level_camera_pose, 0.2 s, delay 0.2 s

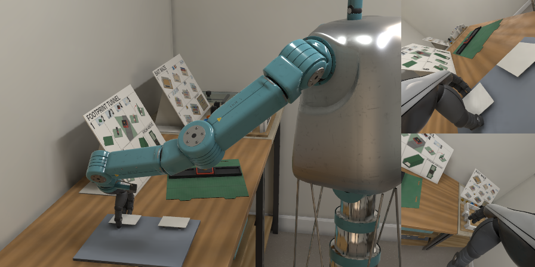R 332 481 1961, 0 100 0, -72 0 69, 96, tips 15 -12 123, 21 106 124, 4 106 125. L -237 710 1404, -3 100 2, -20 1 -98, 57, tips 15 -8 125, 21 -79 126, 4 -80 125. Base. Camera 733, -1 32 95, 100 3 0
R583620740500600500428500569096t500500500i500500500m500500500 L441677601497600502480501402057t500500500i500500500m500500500 B500500500

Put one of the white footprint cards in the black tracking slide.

L442671604497600503481502402041t500496500i500502500m500501500
